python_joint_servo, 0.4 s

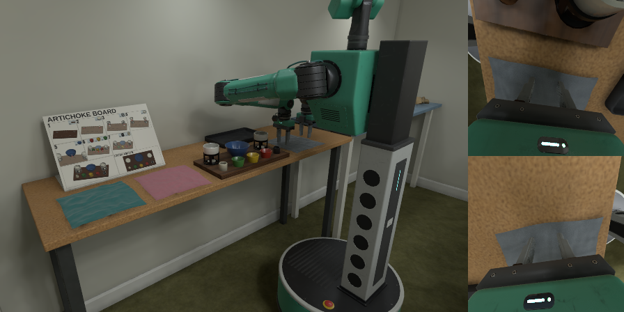R joints 74 55 -98 125 69 -78 -16, 431 -229 35, 0 0 -100, -100 1 0, 46. L joints 79 13 -103 108 75 -78 8, 431 -40 32, 0 0 -100, 100 1 0, 46. Torso joints 635. Base. Camera -587 1143 523, 72 -60 -35, -64 -77 -1
right.servo_j([1.287, 0.961, -1.715, 2.189, 1.211, -1.368, -0.282])
right.gripper.move(0.046)
left.servo_j([1.384, 0.231, -1.804, 1.886, 1.304, -1.367, 0.139])
left.gripper.move(0.046)
torso.move(0.635)
base.move(0.000, 0.000, 0.000)

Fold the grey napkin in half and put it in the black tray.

right.servo_j([1.287, 0.959, -1.737, 2.181, 1.197, -1.348, -0.280])
left.servo_j([1.372, 0.227, -1.813, 1.878, 1.291, -1.360, 0.139])
